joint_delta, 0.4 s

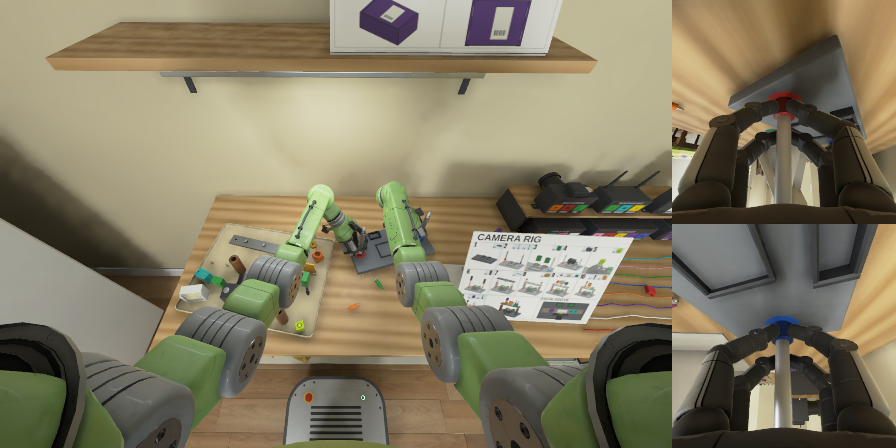R joints -3 38 3 49 109 109 145, 636 -315 891, 3 -58 -81, 100 5 0, 7, tips 20 -11 143, 18 12 145, -18 4 141, -18 -5 141. L joints -16 36 12 38 71 -110 -150, 565 -85 891, -20 -55 -81, 94 -34 0, 7, tips 20 10 144, 18 -13 145, -18 -4 141, -18 5 141. Torso joints 783. Base. Head 0 52. Camera 111 6 1623, 61 0 -79, 0 -100 0

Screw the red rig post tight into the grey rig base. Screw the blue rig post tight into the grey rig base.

R503511495487494501511493t499527484i500461472m500471480r500530479 L495504498497501500496493t498473483i500540471m500530479r500470479 B500500499
